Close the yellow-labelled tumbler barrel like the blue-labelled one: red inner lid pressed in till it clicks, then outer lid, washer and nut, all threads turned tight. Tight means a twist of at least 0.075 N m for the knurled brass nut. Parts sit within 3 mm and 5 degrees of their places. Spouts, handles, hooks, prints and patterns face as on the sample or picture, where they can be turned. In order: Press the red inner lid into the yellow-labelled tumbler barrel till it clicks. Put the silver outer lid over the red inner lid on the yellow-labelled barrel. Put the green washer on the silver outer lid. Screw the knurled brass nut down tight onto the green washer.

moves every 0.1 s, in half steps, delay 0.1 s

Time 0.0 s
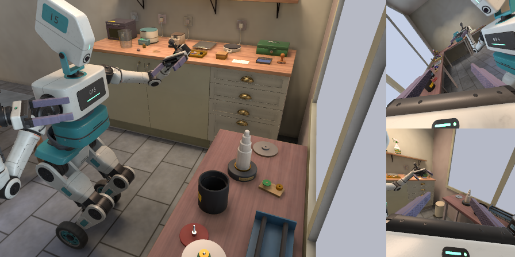C532 R392611464589507544545499411128e322681437 L463617568463512408416538539128e438659654

hold
R500496500 L500496500
R500486500e500486500 L500486500e500486500
R500474500e500474503 L500474500e500472500
R500464500e500464503 L500462500e500462500
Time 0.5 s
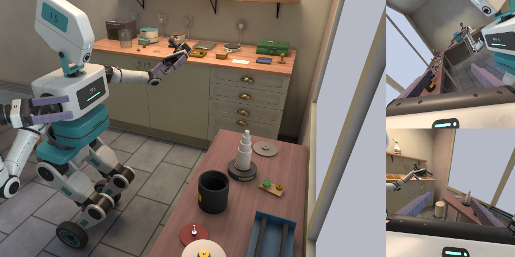C532 R392609464589507545545499411128e322680436 L463614568463512408416538539128e438658653

R500454500e500454497 L500454500e501456498
R500448500e499446492 L500448500e504452498
R500452500e499454494 L500454500e503456500
R500460500e500460500 L500460500e500460500
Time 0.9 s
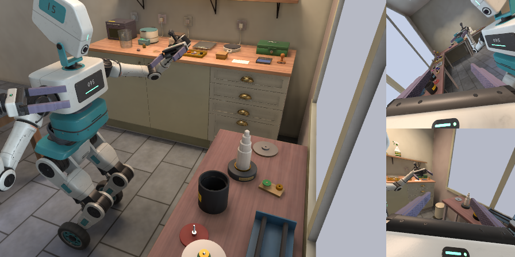C532 R392599464589507544545499411128e322670436 L463604568463513408416538539128e439648653

R500462500e500462503 L500462500e500462500
R500460500e502462501 L500460500e500460500
R500460500e500460500 L500460500e499460502
R500462500e500462500 L500462500e499462502
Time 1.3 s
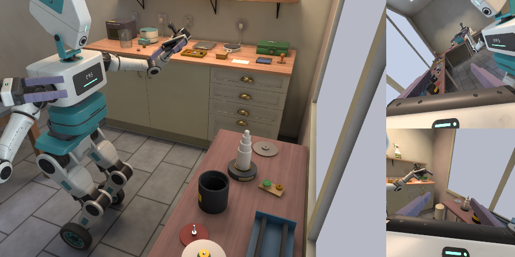C532 R392590464589507545545499411128e322661436 L463595568463512408416538539128e439639653

R500462500e500464500 L500464500e500464500
R500462500e500462500 L500462500e500462500
R500462500e499462502 L500462500e500462500
R500462500e499462502 L500460500e500460500
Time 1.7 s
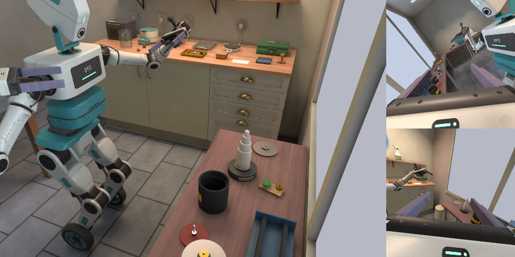C532 R392581464589507544545499411128e322652436 L463586568463512408416538539128e439631653

R500464500e500464503 L500464500e499462502
R500474500e503474510 L500474500e495468504
R500486500e501486508 L500488500e496482502
hold
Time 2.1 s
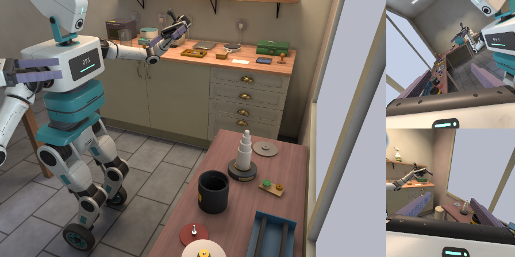C532 R392574464589507544545499411128e322644437 L463579568463512408416538539128e438622653

hold
L500498500
hold
hold
B503500498
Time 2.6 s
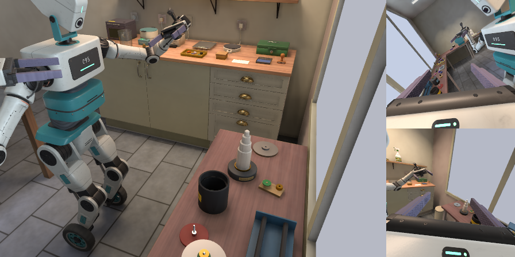C532 R392574464589507544545499411128e322644437 L463579568463512408416538539128e438622654

B510500494
B519500489
B528500484
B537499479
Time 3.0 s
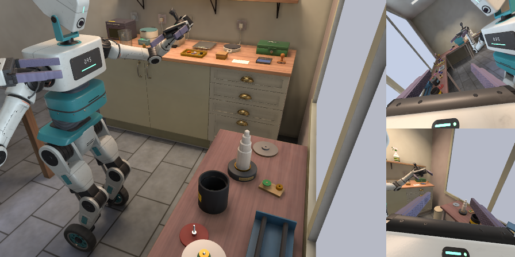C532 R393574462590507543543499410128e324644436 L467579565461512409417538540128e444622651

L502500497 B545499474
R502502497 B552499470
B558498467
B562498465
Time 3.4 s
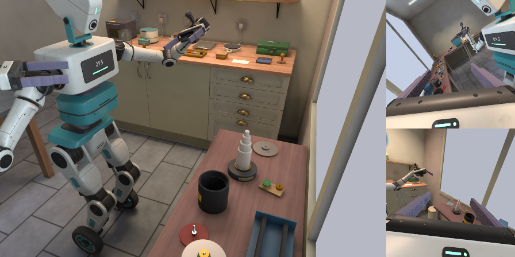C532 R404574452593507536536499407128e333644431 L485579548454512412420538547128e469622636

B564498463
R500500500 B566497461
B567497461
B566498462
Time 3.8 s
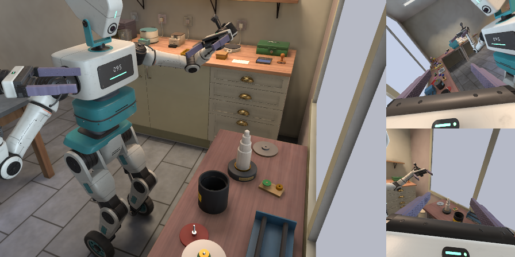C532 R418574435597507525525499403128e345644423 L510579521445512418426538556128e503622610

B563498463
B559498465
B555498468
B549499472
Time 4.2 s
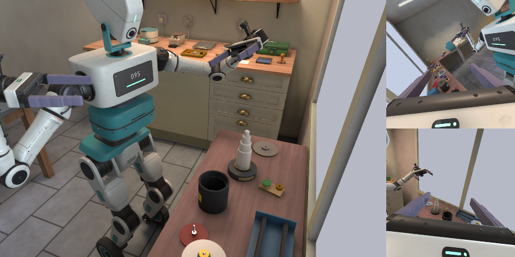C532 R430574417599507513514499401128e355644414 L531579492435512425433538564128e534622581

B541499476
B533499481
B525499486
L498500503 B516500491
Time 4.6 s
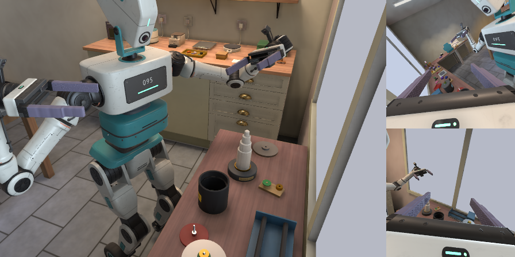C532 R436574404600507506506499400128e362644406 L543579471430512430438538569128e553622560

L499500504 B507500496
hold
hold
hold
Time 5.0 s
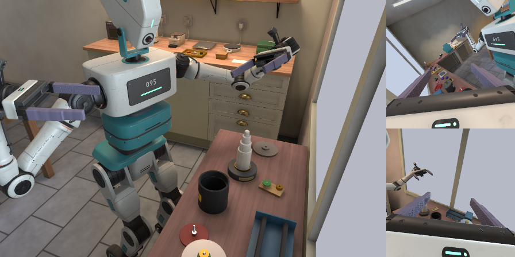C532 R438574401600507504504499400128e363644405 L545579467429512431439538570128e557622555

hold
R521518491500502503491 L506502499508486503496
R544538479503504507477 L512502501516474509492
R561554472503504510500 L513502502518470510500
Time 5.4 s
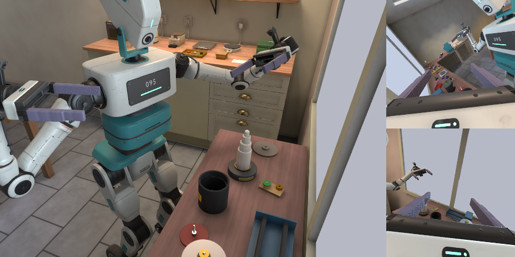C532 R439576400600508504504499400128e363645405 L546579467432514428436536568128e557622558

R571564465502506511463 L514502500518470510488
R576570461504508512500 L514502500519468508500
R578570462504508512468 L515502503519468508497
R577572466502508514500 L515504503518470510500
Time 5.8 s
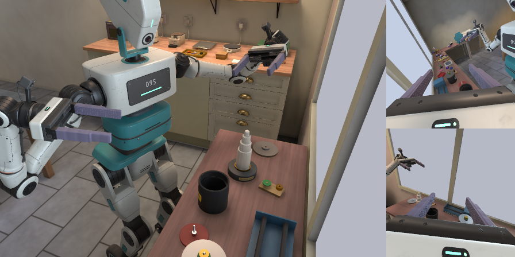C532 R455589393599516500500502400091e363648408 L549580467449520416419522555116e555618570

R575576470502508514485 L515506503518470510496
R573580476504508512500 L514506505518470510500
R569582482504508512495 L515506506518470510496
R560578488505512521500 L517510507519470508500
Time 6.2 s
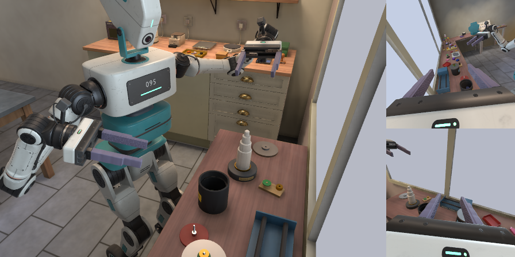C532 R472606386597526496494505400062e362646408 L552581468468530410407509536109e552612579

R551574494506516529496 L518516510520470509496
R543570498508516530500 L518522513518470510500
R537570499508516530496 L520528514518470510496
R533574501507518532500e546458449 L520532517519470508500
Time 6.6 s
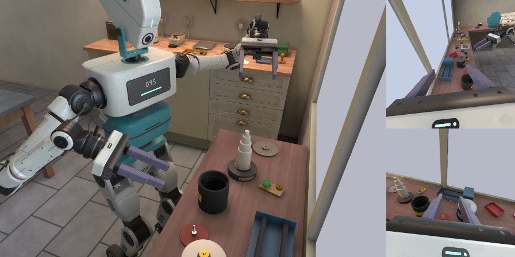C532 R484623385589544489484508402053e362636400 L556585470487541410401498514101e549606585

R532576503509518533496e577500456 L522536518519470508496
R533574509510518531500 L522544521518470510500
R532574513507518532496 L523550523518470510494
R528572515507518532500 L525558527516468509500
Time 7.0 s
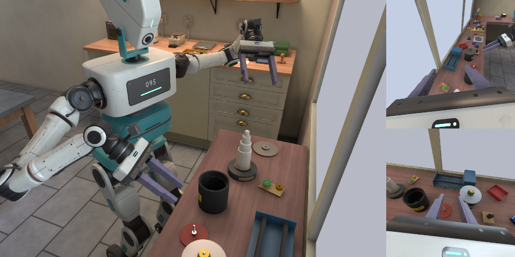C532 R491639385574565481469509405045e376633390 L561593473504553415401491490093e547603589

R524568514509516533496 L526562528516468509495
R520562514509516533500 L528568530515468510500
R518556513507516532497 L530572534515468510495
R518558513506514529500 L531580536518468510500
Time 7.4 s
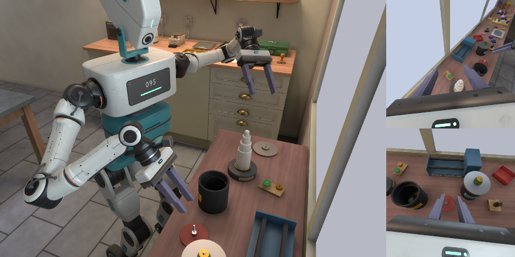C532 R497655389553582478455505411037e399638388 L567607479520564426407487464082e543601594

R522560513507512522500e557506509 L530586538518468510495
R519558511504508512500e531506507 L531590539516468509500
R514552508501504506500 L533594543516468509494
R508534506 L532598545516468509500
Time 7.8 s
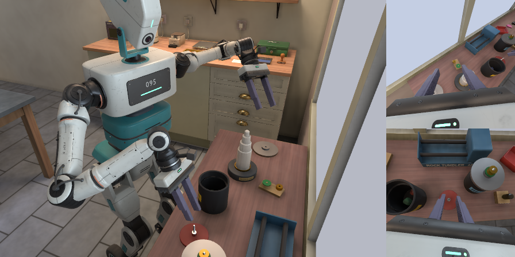C532 R501668391536590477447500415034e412640389 L574626488531574441420487441072e540599598

L533598543516468509495
L532598545516468509500
L532598545516468509495
L529592542516468509500
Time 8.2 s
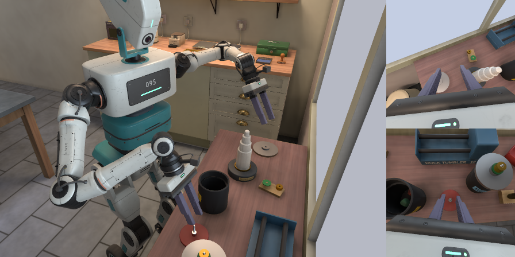C532 R503672392535591477446500416034e412641390 L581648497538583459438490422061e540600598

L527586538516468509496
L523578536516470509500
L520572531514474508500
L513564524508480506500
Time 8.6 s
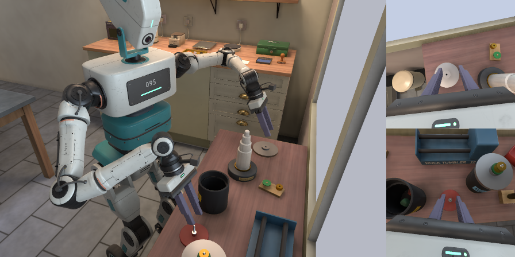C532 R503672392535591477446500416034e412641390 L588667506540589479459496409052e543607594

L508554516505488503500
L504532508
hold
L500500500
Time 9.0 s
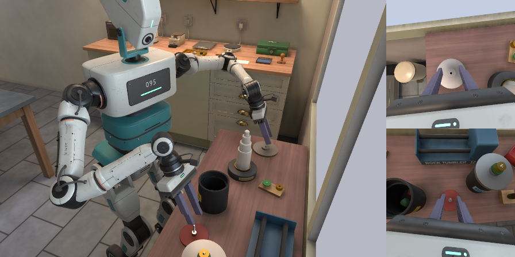C532 R503672392535591477446500416034e412641390 L590679510539591487469500405052e545612591

hold
R500504500
R501524498 L500500500
R501546496
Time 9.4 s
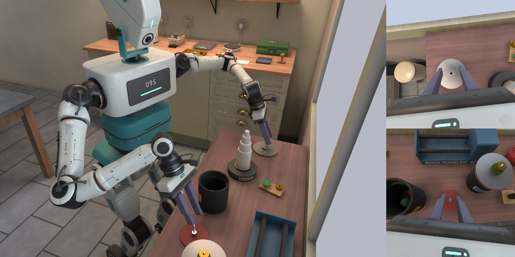C532 R503673392536591477446500416034e412641390 L590679510539591487469500405052e544612591

R502556494
R501558498
R500554500
R500544500
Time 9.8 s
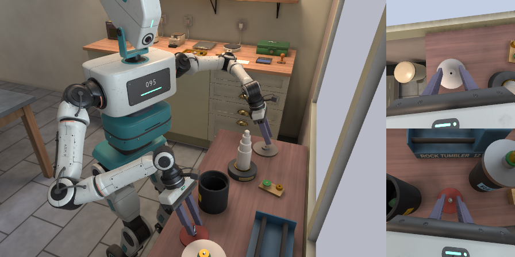C532 R503685391535591478446500416034e409645392 L590679510539591487469500405052e544612591

R500524500
R500508500
hold
R500500500500500500476
hold
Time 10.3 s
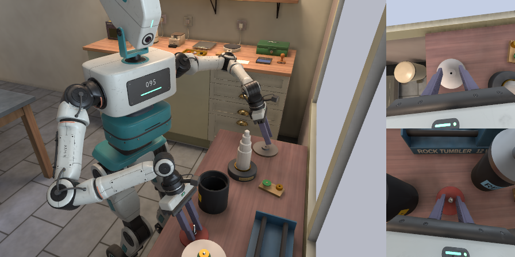C532 R503690391535591477446500416034e407647393 L590679510539591487469500405052e544612591

hold
hold
hold
hold
hold
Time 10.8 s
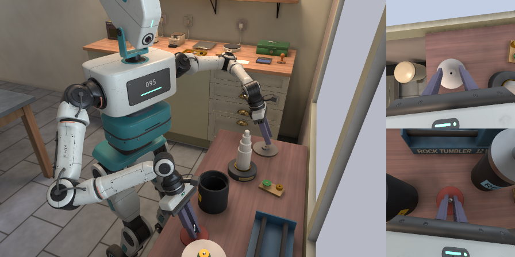C532 R503690391535591477446500416014e407647393 L590679510539591487469500405052e544612591

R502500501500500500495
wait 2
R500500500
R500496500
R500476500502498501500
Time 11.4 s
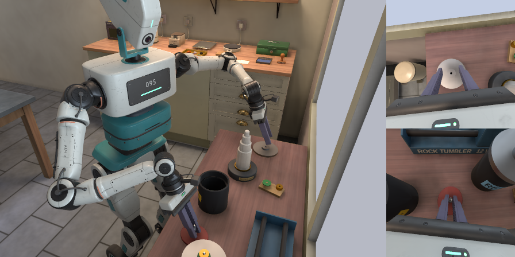C532 R503690391535591477446500416013e407647393 L590679510539591487469500405052e544612591

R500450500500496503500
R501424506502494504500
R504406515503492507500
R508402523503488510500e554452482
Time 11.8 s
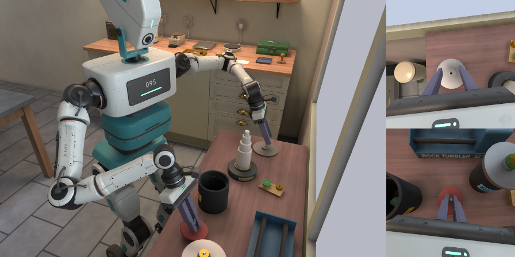C532 R503680392534592479449500414013e410643391 L590679510539591487469500405052e544612591

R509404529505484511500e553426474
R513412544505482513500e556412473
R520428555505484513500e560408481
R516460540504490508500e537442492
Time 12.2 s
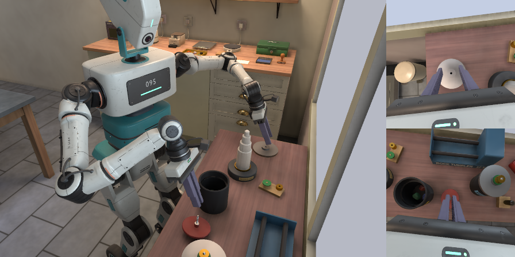C532 R505659399529595486459499409008e422628386 L590679510539591487469500405052e544612591

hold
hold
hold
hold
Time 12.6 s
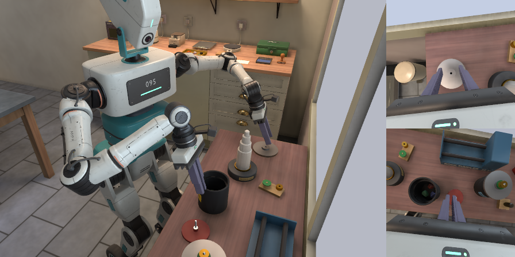C532 R507654404526596489463499407008e427621384 L590679510539591487469500405052e544612591

R495522489498506496510e475496490
R492546477495512489526e453504487
R489564468494516484500
R487574466493518483500
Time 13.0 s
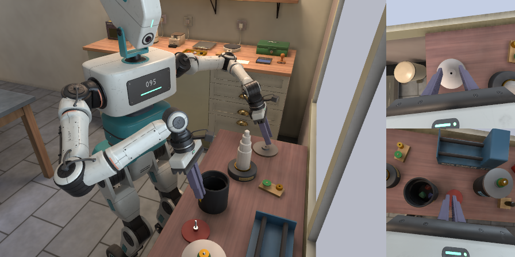C532 R506659401529595485459499409008e422621383 L590679510539591487469500405052e544612591

R490568476495514487500
R495550487
R496528495
R498510499500502500500
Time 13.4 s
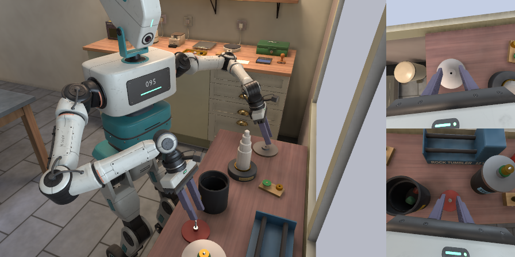C532 R504673396536591479450500413034e412628383 L590679510539591487469500405052e544611591

R500500500
hold
hold
R500522500
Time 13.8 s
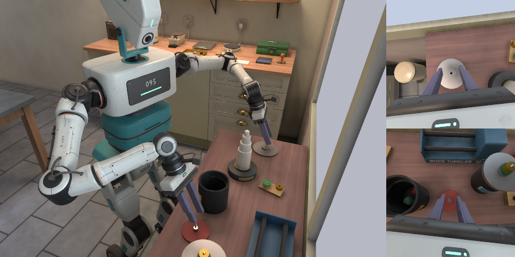C532 R504674396536591479449500414034e411629384 L590679510539591487469500405052e544611591

R500544500
R500554500
R500552500
R500548503
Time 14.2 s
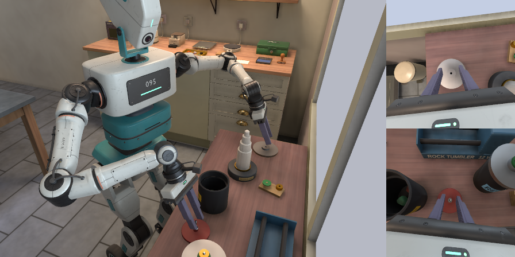C532 R504683396536591479449500414034e410632385 L590679510539591487469500405052e544612591

R500538500
R500520500
hold
R500500500
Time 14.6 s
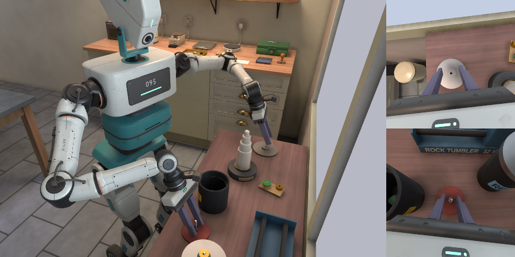C532 R504690396536591479449500414034e409635386 L590679510539591487469500405052e544611591

R500500500500500500475
hold
hold
hold
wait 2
